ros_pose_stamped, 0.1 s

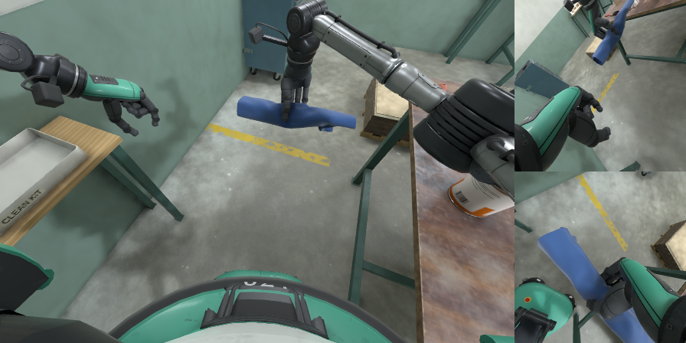R 553 -47 153, -57 1 -82, 82 -2 -57, 26, tips 20 19 125, 20 62 127, 3 57 127, -12 55 122, -28 52 110. L 445 304 193, -1 0 -100, -70 72 0, 20, tips 15 -22 124, 16 -72 125, 6 -43 74, -10 -41 66, -21 -39 60. Base. Head 4 52. Camera 112 5 526, 55 4 -84, 6 -100 -1
right_pose: {position: {x: 0.5526, y: -0.0473, z: 0.1528}, orientation: {x: -0.683, y: -0.666, z: 0.210, w: 0.212}}
right_gripper: {position: 0.0257}
right_thumb: {thumb_x: 0.0202, thumb_y: 0.0188, thumb_z: 0.1246}
right_index: {index_x: 0.0203, index_y: 0.0621, index_z: 0.1269}
right_middle: {middle_x: 0.0033, middle_y: 0.0568, middle_z: 0.1266}
right_ring: {ring_x: -0.0125, ring_y: 0.0546, ring_z: 0.1218}
right_little: {little_x: -0.0283, little_y: 0.0516, little_z: 0.1098}
left_pose: {position: {x: 0.4450, y: 0.3039, z: 0.1928}, orientation: {x: 0.375, y: -0.927, z: 0.000, w: 0.006}}
left_gripper: {position: 0.0205}
left_thumb: {thumb_x: 0.0146, thumb_y: -0.0221, thumb_z: 0.1238}
left_index: {index_x: 0.0156, index_y: -0.0717, index_z: 0.1252}
left_middle: {middle_x: 0.0060, middle_y: -0.0435, middle_z: 0.0741}
left_ring: {ring_x: -0.0099, ring_y: -0.0406, ring_z: 0.0660}
left_little: {little_x: -0.0214, little_y: -0.0391, little_z: 0.0597}
base: {forward: 0.0000, left: 0.0000, turn_left: 0.000}
head: {pan: 0.064, tilt: 0.904}

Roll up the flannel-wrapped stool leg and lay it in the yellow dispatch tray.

right_pose: {position: {x: 0.5517, y: -0.0474, z: 0.1540}, orientation: {x: -0.683, y: -0.667, z: 0.209, w: 0.212}}
right_gripper: {position: 0.0111}
right_thumb: {thumb_x: 0.0183, thumb_y: 0.0538, thumb_z: 0.1142}
right_index: {index_x: 0.0198, index_y: 0.0397, index_z: 0.1187}
right_middle: {middle_x: 0.0045, middle_y: 0.0450, middle_z: 0.1215}
right_ring: {ring_x: -0.0119, ring_y: 0.0506, ring_z: 0.1202}
right_little: {little_x: -0.0279, little_y: 0.0508, little_z: 0.1093}
left_pose: {position: {x: 0.4440, y: 0.3037, z: 0.1934}, orientation: {x: 0.375, y: -0.927, z: 0.000, w: 0.005}}
left_gripper: {position: 0.0204}
left_thumb: {thumb_x: 0.0146, thumb_y: -0.0222, thumb_z: 0.1239}
left_index: {index_x: 0.0152, index_y: -0.0712, index_z: 0.1251}
left_middle: {middle_x: 0.0059, middle_y: -0.0436, middle_z: 0.0741}
left_ring: {ring_x: -0.0099, ring_y: -0.0407, ring_z: 0.0662}
left_little: {little_x: -0.0207, little_y: -0.0394, little_z: 0.0589}
base: {forward: 0.0068, left: 0.0001, turn_left: -0.013}
